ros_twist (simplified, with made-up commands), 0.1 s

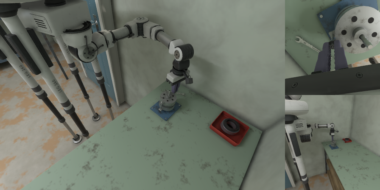R 691 132 111, 2 0 -100, -52 -85 -1, 9. Base. Camera 751 -406 624, -29 61 -74, 90 44 1

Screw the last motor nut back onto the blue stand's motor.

twist: {linear: {x: 0.000, y: 0.001, z: 0.000}, angular: {x: -0.01, y: -0.01, z: -2.18}}
gripper: {position: 0.006}
cmd_vel: {linear: {x: 0.000, y: 0.000}, angular: {z: 0.00}}
